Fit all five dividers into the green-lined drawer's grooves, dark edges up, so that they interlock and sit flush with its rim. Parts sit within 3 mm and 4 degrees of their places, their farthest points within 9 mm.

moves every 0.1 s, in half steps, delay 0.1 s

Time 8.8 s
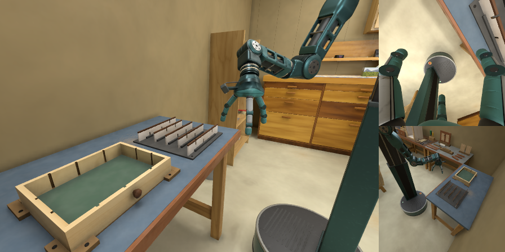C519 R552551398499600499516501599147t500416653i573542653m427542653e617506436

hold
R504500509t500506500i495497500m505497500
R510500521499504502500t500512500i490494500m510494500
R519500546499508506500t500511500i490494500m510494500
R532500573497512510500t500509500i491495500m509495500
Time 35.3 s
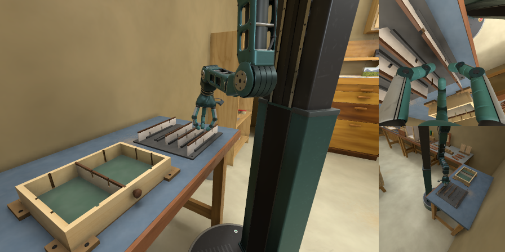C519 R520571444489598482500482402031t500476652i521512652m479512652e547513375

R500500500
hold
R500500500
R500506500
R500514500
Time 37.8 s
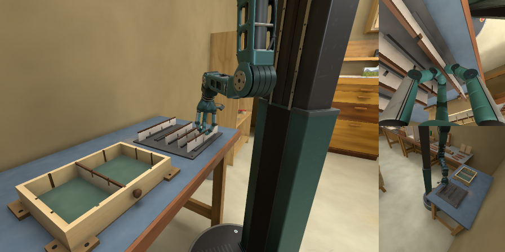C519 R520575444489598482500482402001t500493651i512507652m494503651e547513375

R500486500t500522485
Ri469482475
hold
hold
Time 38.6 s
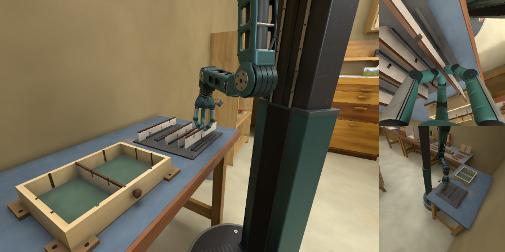C519 R513569442492599485498485401001t500494650i512507652m495503651e549513376

R423448465516508495500
R417446460520510501500
R416450454520510508500
R414456449522510514500
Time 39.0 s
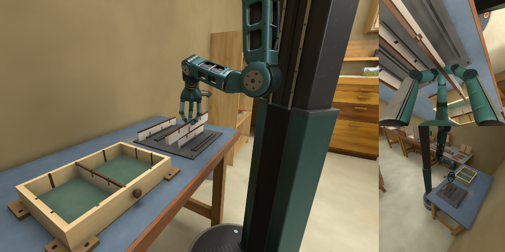C519 R499560435492600498492497400001t500494650i512507652m495503651e554513379

R412466443521508520500
R412472439518504525500
R416480432512500529500
R419486427508498529500
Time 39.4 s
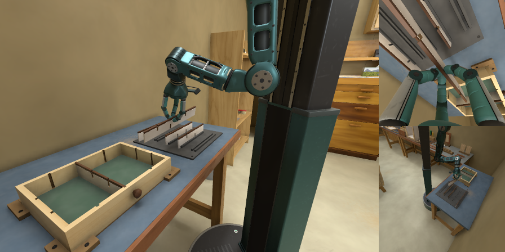C519 R481553423476596512488510401001t500494650i512507652m495503651e556513385

R420494420501496525500
R421498417494496520500
R421502414490494511500
R422504415488494501500
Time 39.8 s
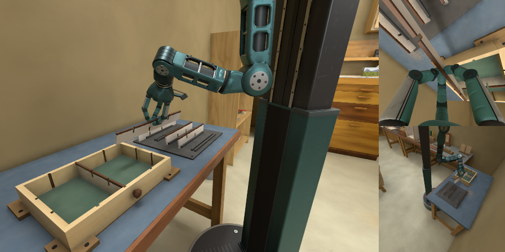C519 R464553406463592511489507401001t500494650i512507652m495503651e548514388

R421508414486494493500
R423510413485494486500
R424514416486492479500
R426516417486492475500
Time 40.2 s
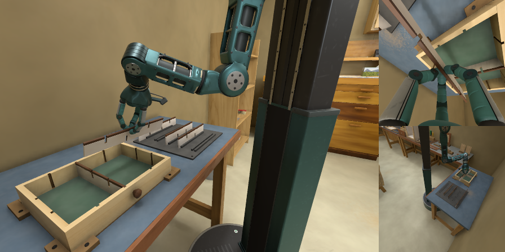C519 R446556386473596499494498400001t500494650i512507652m495503651e527513384

R429520419482492473500
R436524424482492475500
R449526438484494478500
R461524453489494483500
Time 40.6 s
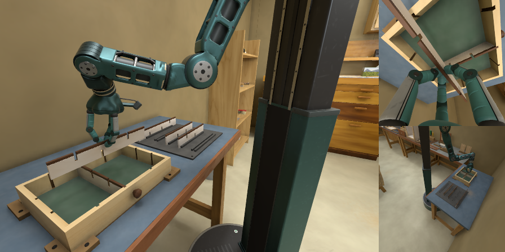C519 R435561371490599488498487401001t500494650i512507652m495503651e506505378

R475518469490496488500
R486510484494498495500
R495504493
hold
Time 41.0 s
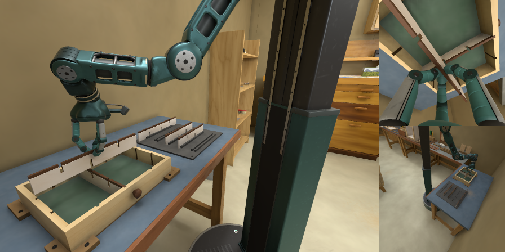C519 R432563368495599484499484401001t500494650i512507652m495503651e499501376

hold
hold
R502504501
R502508501
R500512500
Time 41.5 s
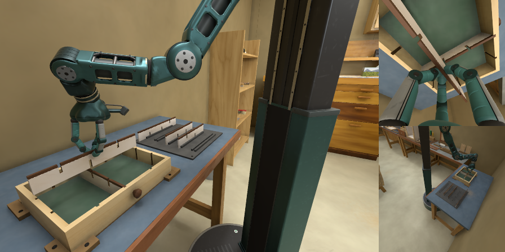C519 R432564368494599484499484401001t500494650i512507652m495503651e499501376

R500512500
R500512500
R500514500
R500512500
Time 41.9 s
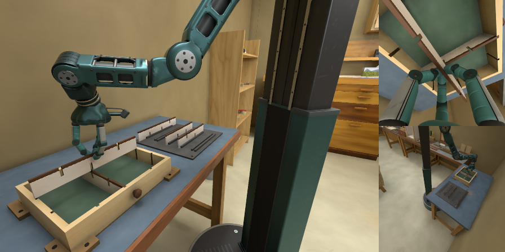C519 R432566368494599484499484401001t500494650i512507652m495503651e499501376

R500510500m527484476
hold
hold
hold
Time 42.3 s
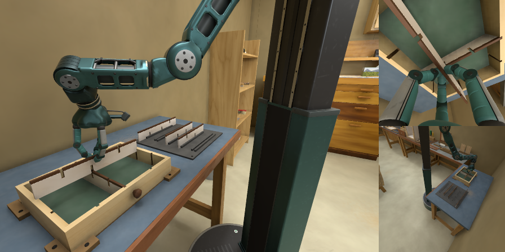C519 R432567368494599484499484401001t500494650i512507652m495503651e499501376

Rt500516488i473485479m523487480
R497500501t500496498i492496493m503499494
Rt500475502i517510500m478513501
R499496502t500469503i525515501m469518503
R500488500t500471502i528516501m468519503
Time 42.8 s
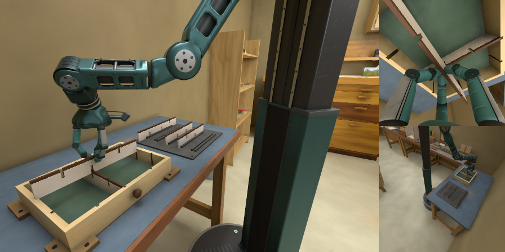C519 R432568368494599484499484401022t500479651i518511651m485509650e499501376

R502482501t500484500i515509501m483510501
R503474499501498498500t500493500i505503500m494503500
R506470496503498495500i499500500
R509470491506500492500i499499500
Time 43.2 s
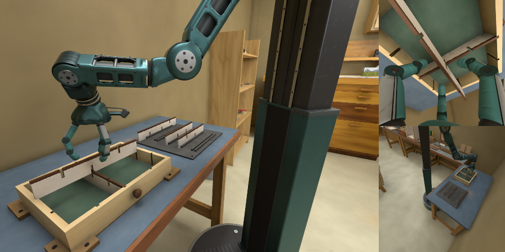C519 R432563368495599484499484401070t500457652i538522652m462522652e499501376

R514476489508500488500
R518484487512498486500
R521492486511498483500
R514500489509498487500
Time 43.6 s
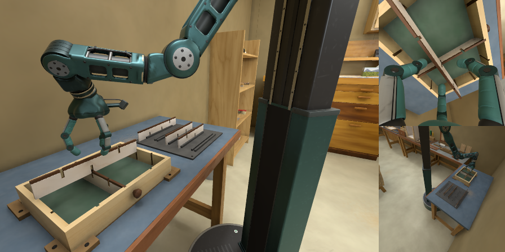C519 R436559366504600491499491400070t500457652i538522652m462522652e496499373

R510508494506500492500
R505510498
R503512499
R502518501
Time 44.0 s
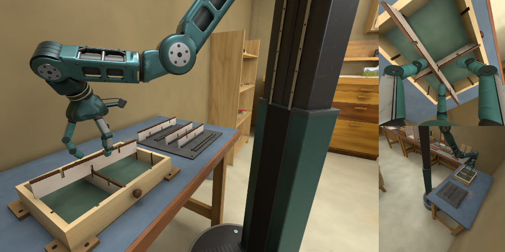C519 R438561365509599495498495400070t500457652i538522652m462522652e495498371

R500522500
R500526500
R500528500
R500528500
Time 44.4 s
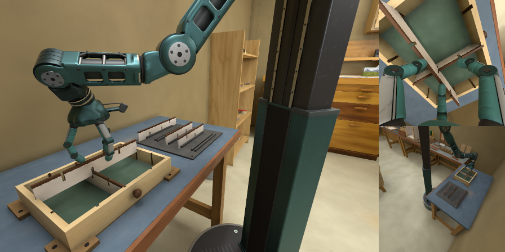C519 R438565365508600495498495400070t500457652i538522652m462522652e494497371

R502528501
R502528501
R500528500
R500524500m501500500
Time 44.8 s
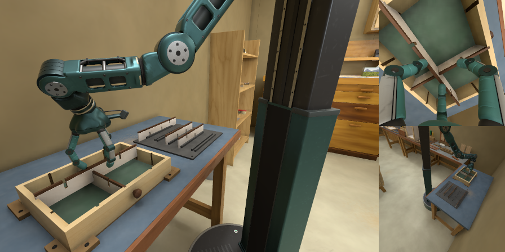C519 R438570365509600495498495400069t500458652i538522652m462522652e493496371

R500520500
R500516500
R500514500
R502514501
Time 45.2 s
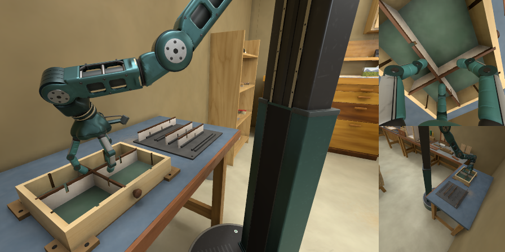C519 R438572365508600495498495400069t500457652i538522652m463521652e492495370

Rt500499501m499500501
hold
hold
R500494500
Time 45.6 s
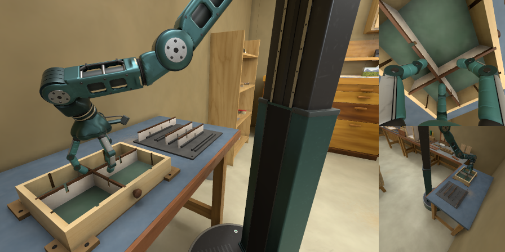C519 R438572365508600495498495400069t500457652i538522652m463521652e492495370

R501476503498500499500m499501502
R507464517500506509500
R523464534502514521500t500504500i498499501m503498500
R547474553502522535500t500509499i493496500m508495499
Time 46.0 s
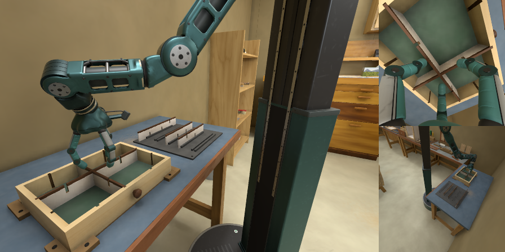C519 R439567368501600495494496400069t500457653i537521652m463522654e500502374

R562482568501528541500t500513499i490494500m512493499
R573490580500532543500t500513500i489494500m511493500
R575494586500534540500t500511500i489494500m510494500
R579498590500534534500t500503499i495497498m506497498
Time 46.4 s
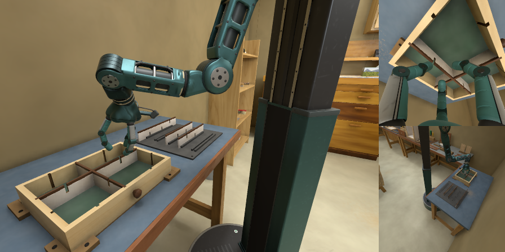C519 R452564383471596499475491404040t500473653i526515653m476514653e528513384

R581498591501534525500t500512495i484491493m516491492
R583500592502534514500t500501500i499500500m501499500
R583502592500536504500t500506499i493496498m507496498
R581506591500536496500t500496503i505503504m494503504
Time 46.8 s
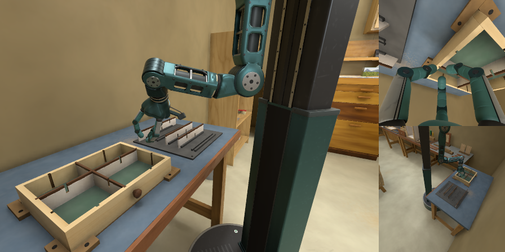C519 R469564403461592507454487412024t500478651i518510650m483510650e549514388

R577506591499534488500i503502502
R577508591498534483500
R577510591494534477500t500499500
R574512592490532472500
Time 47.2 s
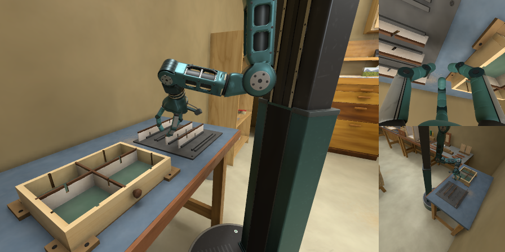C519 R485566422473595513433491427031t500476653i521512652m480512653e553514385

R571514593488530471500
R568516596486530475500
R564518594485528477500
R554518584486522479500
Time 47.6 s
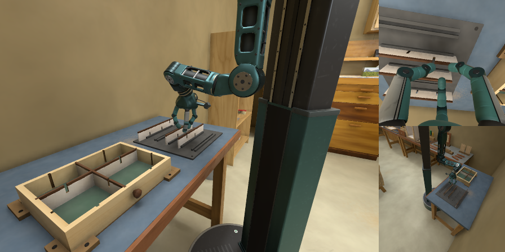C519 R500569440492599506418497443031t500476652i521512652m479512653e543514388

R539518568489516486500
R524514549493510492500
R513508531496506495500
R506502514
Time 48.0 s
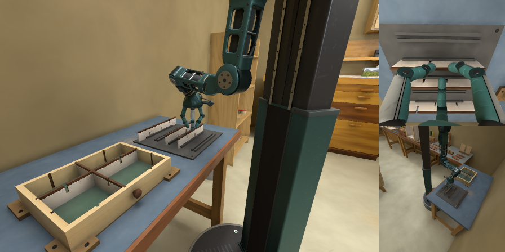C519 R507572451499600500413499450031t500476652i521512652m479512653e537514394

hold
hold
hold
R498508499501500498500
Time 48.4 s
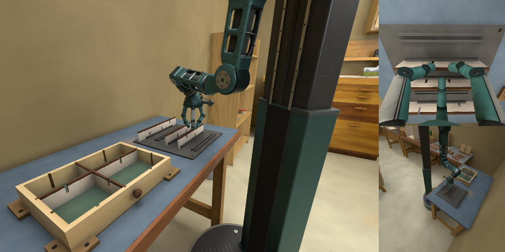C519 R507572452499600500413499451031t500476652i521512652m479512653e537514395

R498514499
R499520502
R499524502
R500524500
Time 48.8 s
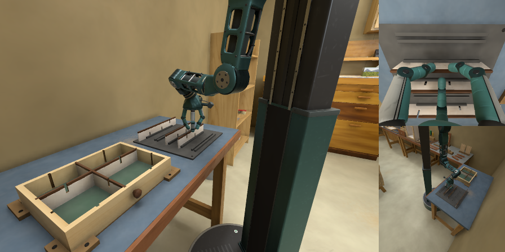C519 R507576452500600500413500451031t500476652i521512652m479512653e536514395

R500520500t500503500i498499500m503498500
R500516500t500505500i496498500m505497500
R500510500
R500506500t500505500i496498500m505497499
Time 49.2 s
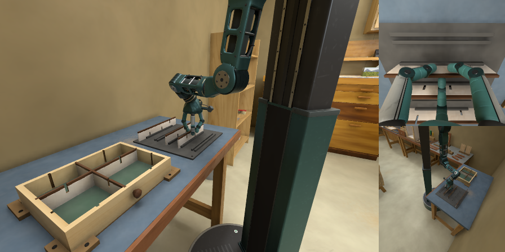C519 R507579452500600500413500451023t500480652i518510652m483510653e536514395

Rt500505500i496498500m505497499
R500500500t500505500i496498500m505497500
Rt500505500i496498500m504498500
Rt500505500i496498500m504498500
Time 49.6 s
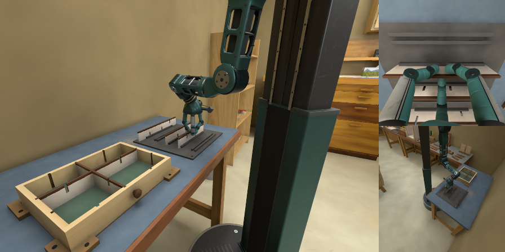C519 R507579452500600500413500451012t500486653i514508652m488507653e536514395

Rt500505500i496498500m500500499
Rt500506500i496497500
Rt500502500i495497500
R500496500t500500499i495497500m501500500
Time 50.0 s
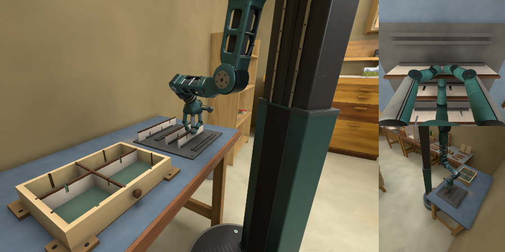C519 R507579452500600500413500451007t500490653i509505653m486508653e536514395

R500490500i495497500m501500500
R500482500t500507497i493496496m507496497
R500478500t500517491i482490486m520489487
R500478500t500525485i473484475m530483477
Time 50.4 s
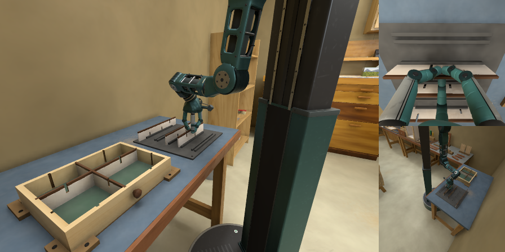C519 R507576452500600500413500451002t500493652i506503652m487507652e536514395

R500480500t500525483i471483473m531482474
R500488500t500524484i472484474m530482476
hold
hold
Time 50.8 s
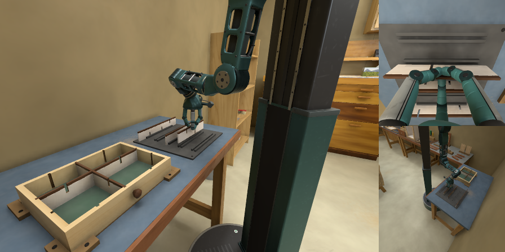C519 R507574452500600500413500451001t500494651i505503651m488507652e536514395

R493494492504496502500
R483486480507490504500
R467474463512480508500
R453464447516470513500
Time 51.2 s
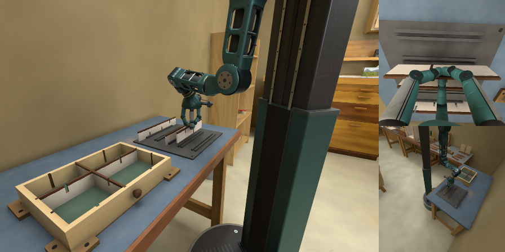C519 R503571448497600504417500445001t500494651i505503651m488507652e539514391

R444456435520462517500
R440456429523460521500
R436458427522458523500
R436460427519454523500
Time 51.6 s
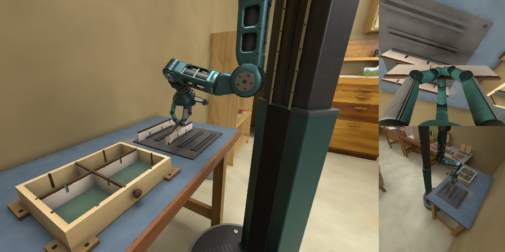C519 R491562434481597517435501424000t500494651i505503651m488507652e550514385

R436464424514452521500
R437468422512450515500
R435474421509448509500
R434482419506446501500
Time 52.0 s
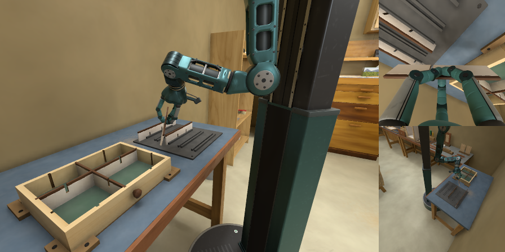C519 R477555419465592517465504406000t500494651i505503651m488507652e556513387

R432492418502444492500
R434498419500444482500
R437504421499446475500
R439510421498446470500
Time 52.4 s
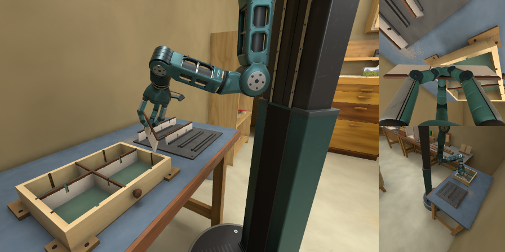C519 R464554401471596505505507400000t500494651i505503651m488507652e545514388

R442518425499448468500
R444524430499450470500
R454530440501458476500
R464530452500468482500
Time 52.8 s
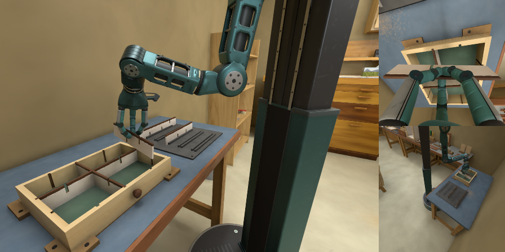C519 R453559387492600499539502408000t500494651i505503651m488507652e529513385

R478524468501478489500
R487516482500486496500
R496508491
hold
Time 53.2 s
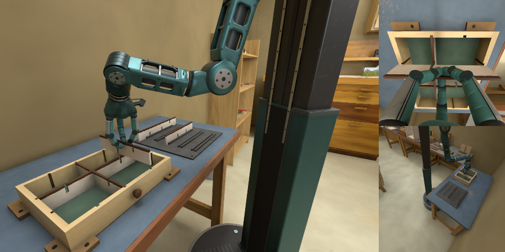C519 R450563382497600499550500413000t500494651i505503651m488507652e524512383

hold
hold
R500504500
R500508500
R502512501501500503500
